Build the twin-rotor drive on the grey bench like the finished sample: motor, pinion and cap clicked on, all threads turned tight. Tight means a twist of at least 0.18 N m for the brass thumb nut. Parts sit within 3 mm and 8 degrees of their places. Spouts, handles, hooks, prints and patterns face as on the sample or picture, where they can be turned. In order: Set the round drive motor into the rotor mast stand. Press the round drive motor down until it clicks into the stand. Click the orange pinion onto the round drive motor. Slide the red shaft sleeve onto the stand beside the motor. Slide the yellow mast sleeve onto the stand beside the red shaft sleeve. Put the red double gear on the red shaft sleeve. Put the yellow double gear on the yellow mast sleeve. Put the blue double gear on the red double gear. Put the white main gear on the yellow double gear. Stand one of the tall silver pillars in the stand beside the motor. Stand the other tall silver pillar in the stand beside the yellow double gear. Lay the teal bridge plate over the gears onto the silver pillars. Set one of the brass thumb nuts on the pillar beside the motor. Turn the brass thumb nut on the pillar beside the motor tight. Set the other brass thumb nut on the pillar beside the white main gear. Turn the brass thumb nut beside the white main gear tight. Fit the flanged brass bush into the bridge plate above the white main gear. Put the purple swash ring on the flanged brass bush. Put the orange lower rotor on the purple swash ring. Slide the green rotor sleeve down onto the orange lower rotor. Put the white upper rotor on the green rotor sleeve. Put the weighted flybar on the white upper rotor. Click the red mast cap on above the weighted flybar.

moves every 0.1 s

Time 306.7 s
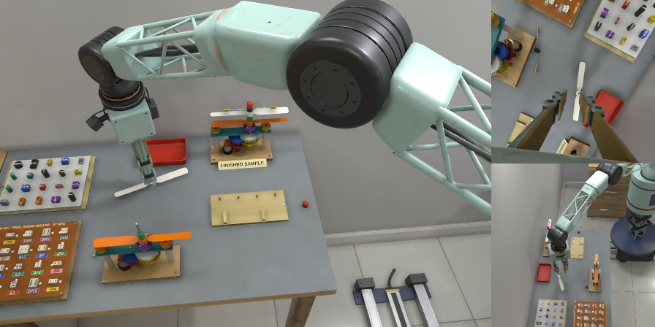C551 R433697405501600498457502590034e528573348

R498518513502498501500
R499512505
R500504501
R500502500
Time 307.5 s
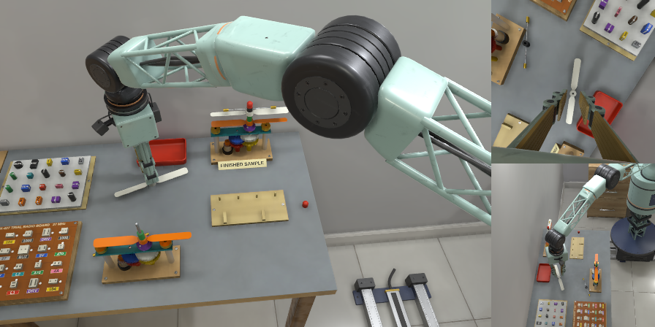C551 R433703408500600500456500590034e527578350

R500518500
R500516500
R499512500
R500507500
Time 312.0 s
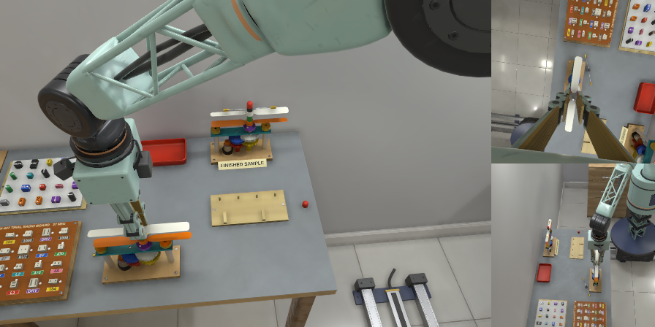C551 R443672349500600500489500599018e536524314

R500502500
R500501500
hold
hold
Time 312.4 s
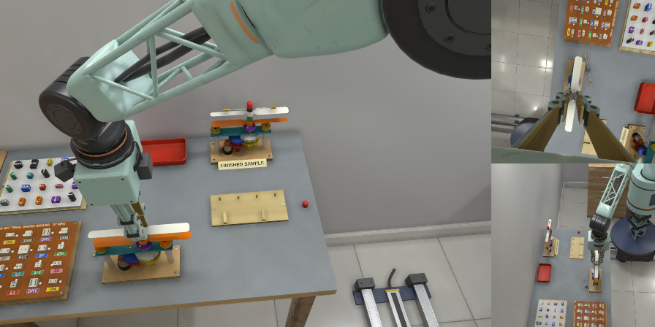C551 R443672349500600500489500599021e536525314

hold
hold
hold
R500493500
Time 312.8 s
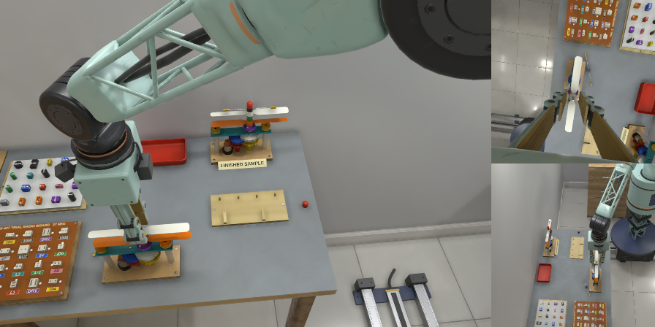C551 R443672349500600500489500599032e536525314

R500485500
R500472500
R500463500
R500456500500496500500
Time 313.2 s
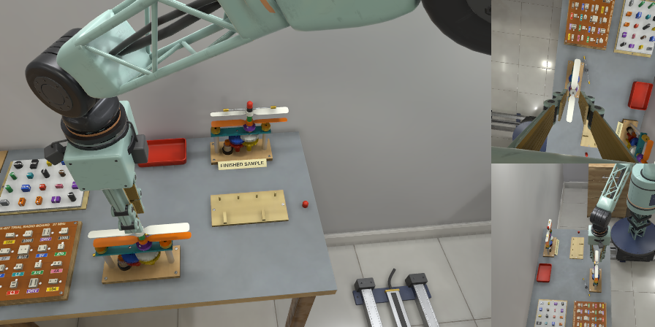C551 R443659349500600500488500599032e539519313

R499457501500492500500
R497466502500488499500
R495476503500484499500
R489490506500483499500
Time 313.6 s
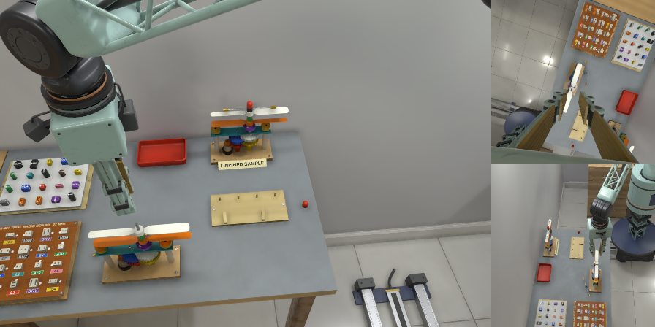C551 R441645350500600500469500595032e543514311

R486501509500484499500
R484513511500483500500
R485519510500482500493
R486522509500481500500
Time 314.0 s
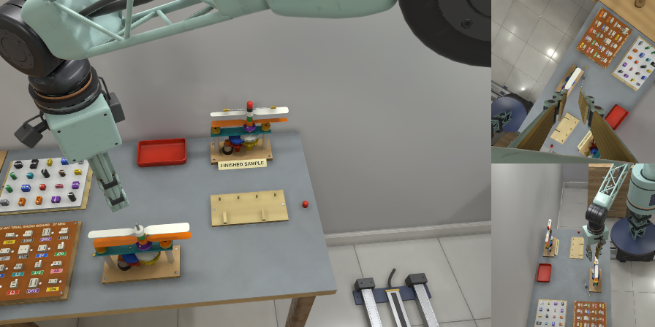C551 R435650354501600500445501583032e538522314

R487523508500481501500
R489523507500482501500
R489522507500482501500
R488524507501482501500
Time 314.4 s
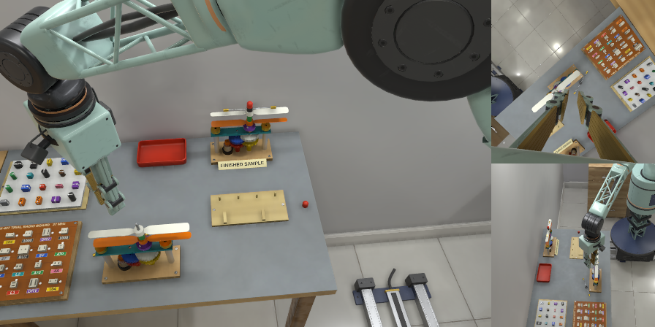C551 R429660358501600500424501564025e532532317

R490523507501482501500
R491523506500482501500
R492524505500481501500
R492525505500481501500
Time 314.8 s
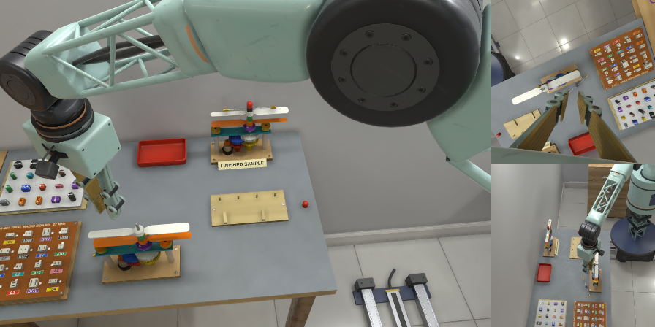C551 R425671360501600500408501540025e527542320

R493524504501482501500
R493525505501482502500
R494525503500482501500
R496525503500482501500
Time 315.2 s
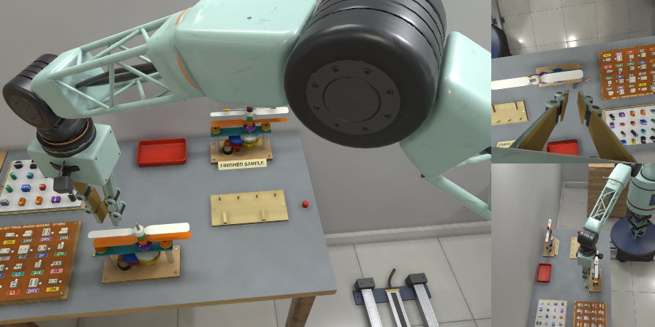C551 R423682362501600500401501513025e523550321

R497527502500482501500
R498529502500484501500
R498532501500486501500
R499533501501492501500
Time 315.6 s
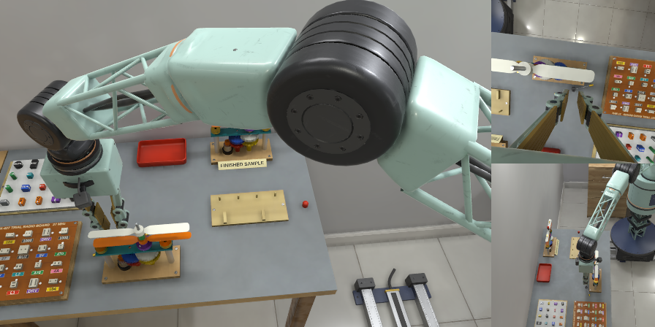C551 R422695362501600499401501489025e520558323

R499528501501498501500
R500521500
R500511500
R500503499
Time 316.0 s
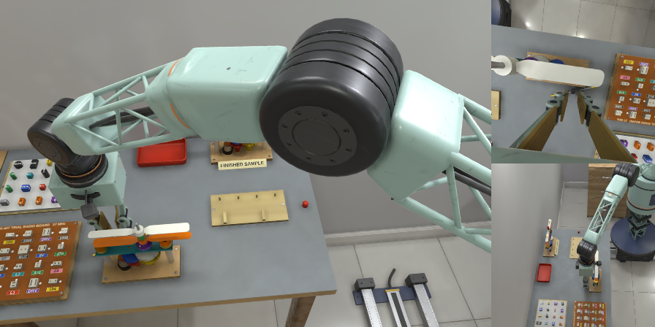C551 R422703362500600500401500489025e519564324

hold
hold
hold
R501505500500500500496
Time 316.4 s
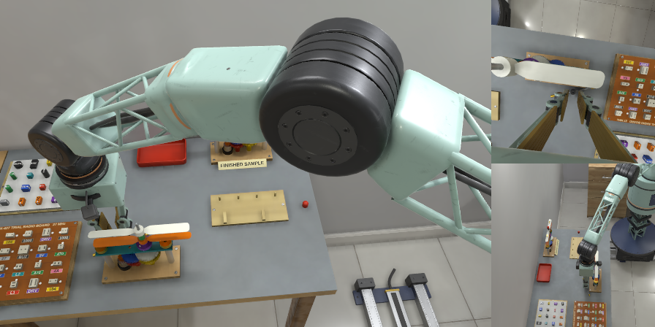C551 R422703362500600500401500489025e519563323

R501511501
R500514501
R499513500
R500509500
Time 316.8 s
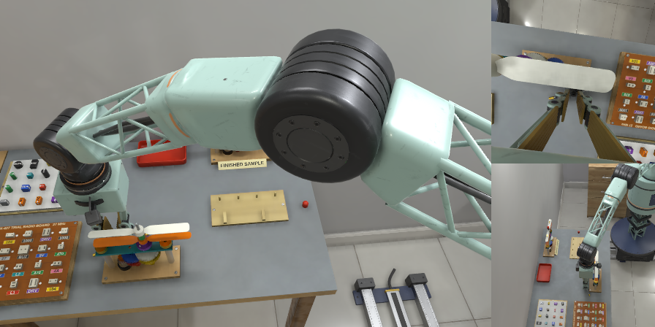C551 R422709362500600500401500489021e518567324

R500505500
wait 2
R500500500
R500500500500500500479
hold
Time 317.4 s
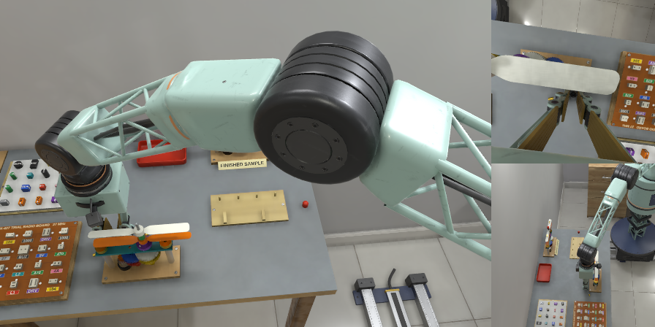C551 R422709362500600500401500489021e517567324

hold
hold
hold
hold
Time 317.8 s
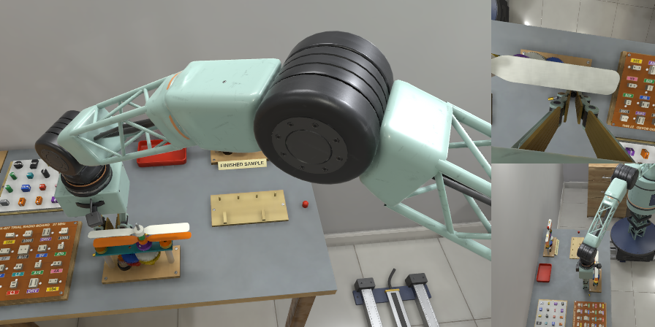C551 R422709362500600500401500489013e517567324

hold
hold
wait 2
R500494500
R500485500
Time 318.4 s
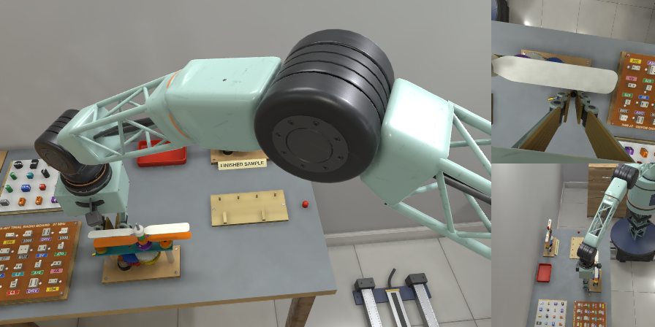C551 R422708362500600500401500489013e518567324

R500470500
R501459499500501500500
R503450498500505499500
R506447497499509499500
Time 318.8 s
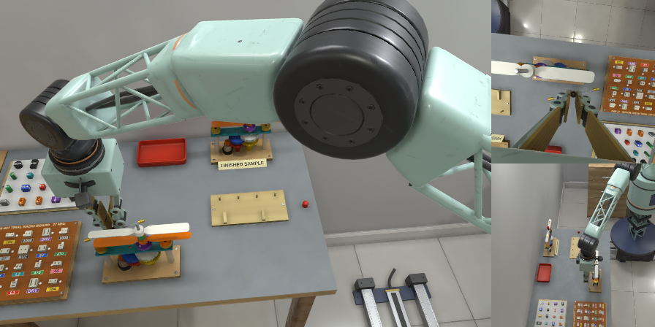C551 R423689362499600501400499495013e521555322

R511448493499511499500
R517449490499511499500
R524452486500511499500
R528457484499511498500
